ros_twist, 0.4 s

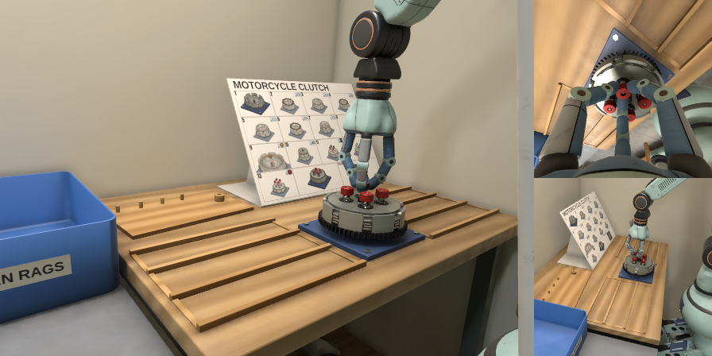R 306 4 90, 0 1 -100, -98 -21 0, 14, tips 0 -15 146, 13 7 146, -14 7 147. Base. Camera -197 486 258, 85 -47 -24, -48 -88 4

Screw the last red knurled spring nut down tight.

twist: {linear: {x: -0.001, y: 0.000, z: 0.004}, angular: {x: 0.00, y: 0.00, z: 0.94}}
gripper: {position: 0.016}
thumb: {thumb_x: 0.000, thumb_y: -0.054, thumb_z: 0.027}
index: {index_x: 0.067, index_y: 0.031, index_z: 0.040}
middle: {middle_x: -0.065, middle_y: 0.041, middle_z: 0.043}
cmd_vel: {linear: {x: 0.000, y: 0.000}, angular: {z: 0.000}}
